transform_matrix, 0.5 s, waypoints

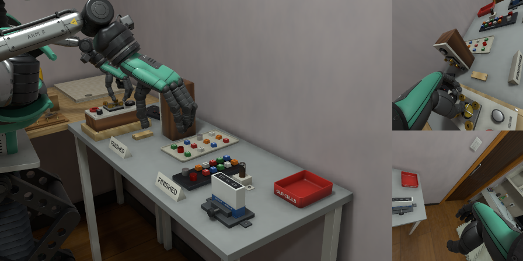R 261 -479 343, 1 -1 -100, 77 -63 1, 60, tips 15 9 124, 21 84 125, 4 84 125, -12 85 122, -27 87 109. L 437 343 130, -1 0 -100, -86 51 1, 24, tips 15 -27 124, 23 -66 125, 6 -66 126, -10 -40 66, -22 -39 59. Base. Camera -43 -1186 645, 43 82 -39, 88 -47 -3
right matrix: 0.632 0.775 0.007 0.261 0.775 -0.632 -0.014 -0.479 -0.006 0.014 -1.000 0.343; gripper: 0.060; thumb: 0.015 0.009 0.124; index: 0.021 0.084 0.125; middle: 0.004 0.084 0.125; ring: -0.012 0.085 0.122; little: -0.027 0.087 0.109
left matrix: -0.510 -0.860 -0.013 0.437 -0.860 0.510 -0.002 0.343 0.008 0.010 -1.000 0.130; gripper: 0.024; thumb: 0.015 -0.027 0.124; index: 0.023 -0.066 0.125; middle: 0.006 -0.066 0.126; ring: -0.010 -0.040 0.066; little: -0.022 -0.039 0.059
base: 0.000 0.000 0.000

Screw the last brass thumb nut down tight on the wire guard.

right matrix: 0.632 0.775 0.007 0.261 0.775 -0.632 -0.014 -0.480 -0.006 0.014 -1.000 0.344; index: 0.021 0.085 0.126; middle: 0.004 0.085 0.125
left matrix: 0.312 -0.950 -0.003 0.438 -0.950 -0.312 -0.011 0.340 0.009 0.006 -1.000 0.130; middle: 0.006 -0.067 0.125; little: -0.021 -0.039 0.059
